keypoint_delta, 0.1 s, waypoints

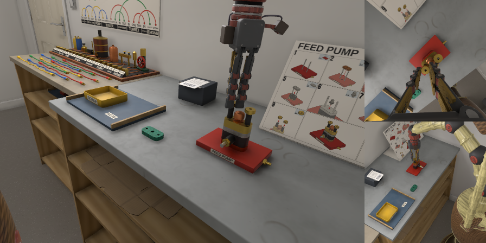R 137 189 525, 0 100 0, 12 0 -99, 23. Camera 1194, 3 45 89, 100 -6 0

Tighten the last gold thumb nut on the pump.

R500500500517499487484499512
